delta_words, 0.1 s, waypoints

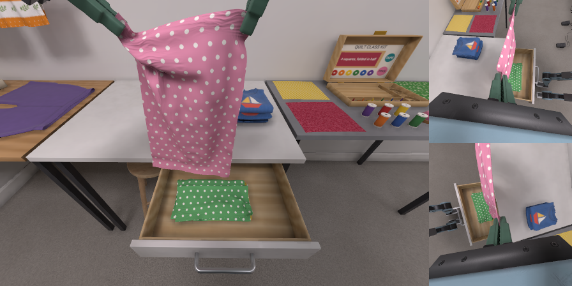R 53 32 318, -30 92 25, 0 -27 96, 2. L -157 33 321, 66 72 19, -1 26 -96, 2. Base. Head 0 42. Camera 1199, 0 67 74, 100 0 0

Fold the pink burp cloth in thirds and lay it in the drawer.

R left 1 tipaway 0 close 2 L left 1 down 1 tipaway 0 close 2 B500464500
